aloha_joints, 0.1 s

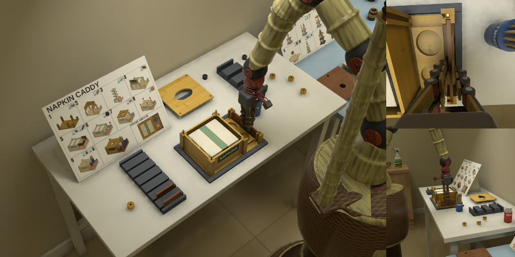R joints -24 29 16 118 0 17 8, 451 189 62, 0 0 -100, 29 -96 0, 14. Torso joints 287. Base. Camera -621 863 1447, 61 -25 -75, -38 -92 0
[-0.422, 0.502, 0.276, 2.062, -0.005, 0.297, 0.134, 0.10, 0.287, 0.000, 0.000, 0.000]

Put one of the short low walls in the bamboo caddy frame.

[-0.422, 0.502, 0.276, 2.062, -0.005, 0.297, 0.134, 0.20, 0.287, 0.000, 0.000, 0.000]
